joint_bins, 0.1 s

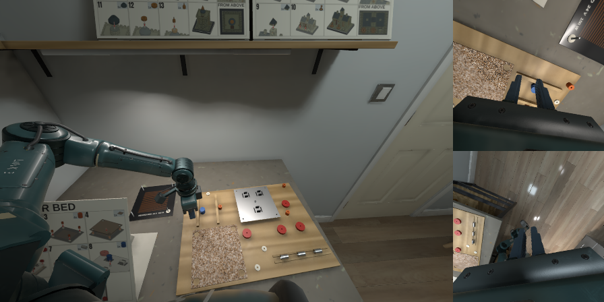R joints 104 103 -88 120 -85 105 -132, 285 -467 283, 0 -1 -100, -50 -86 1, 12. L joints 92 58 -120 114 78 -64 6, 384 265 76, 0 1 -100, 80 60 0, 29. Torso joints 448. Base. Camera 112 29 593, 77 27 -58, 33 -94 0

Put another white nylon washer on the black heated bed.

128 128 129 128 128 129 128 27 128 115 129 129 128 127 153 67 127 128 128 128
